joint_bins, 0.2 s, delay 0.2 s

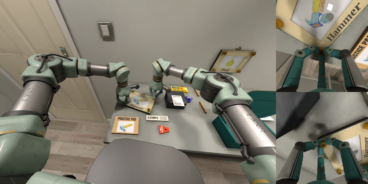R joints 91 6 -98 60 -117 101 90, 601 -21 38, 0 0 -100, -37 93 0, 12, tips 0 -11 145, 14 8 146, -14 3 146. L joints 101 34 -111 99 -109 88 -90, 514 178 39, 0 0 -100, -59 -81 0, 14, tips 0 14 145, 14 -8 146, -13 -8 146. Torso joints 257. Base. Camera 110 16 519, 73 13 -67, 17 -98 0

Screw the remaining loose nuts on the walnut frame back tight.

128 128 128 128 128 128 128 0 128 127 129 128 128 128 128 128 128 129 128 126 127 130 126 107 0 128 126 127 123 131 123 132 130 126 128 128 128 128
